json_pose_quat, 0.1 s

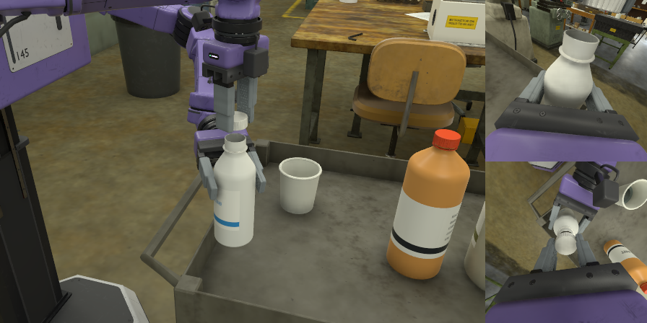R 579 -149 1092, 0 0 -100, 41 91 -1, 38. L 587 -161 975, 52 -82 -26, -84 -54 1, 72. Camera 753 -760 1377, -22 84 -50, 96 27 2
{"right": {"position": [0.579, -0.149, 1.092], "rotation": [0.002, -0.210, -0.978, 0.003], "gripper": 0.038}, "left": {"position": [0.587, -0.161, 0.975], "rotation": [0.296, 0.696, -0.379, 0.533], "gripper": 0.072}}

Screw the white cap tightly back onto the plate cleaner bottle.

{"right": {"position": [0.580, -0.150, 1.082], "gripper": 0.029}, "left": {"position": [0.586, -0.160, 0.975], "gripper": 0.061}}
